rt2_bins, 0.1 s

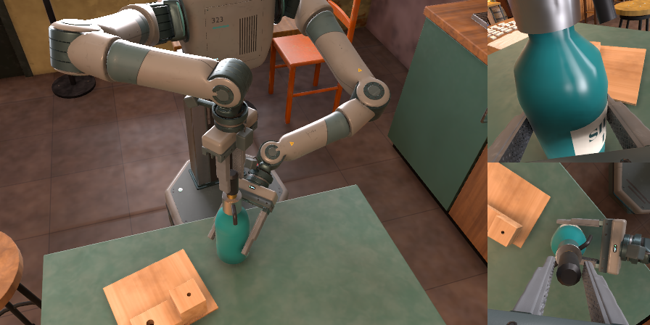R 653 -221 288, 0 0 -100, -54 84 0, 41. L 666 -237 68, 57 -70 -43, -78 -63 0, 87. Camera 1260 -450 998, -65 28 -71, 39 92 1

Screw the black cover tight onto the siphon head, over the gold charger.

0 128 129 128 128 128 170 174 128 128 128 128 128 128 99
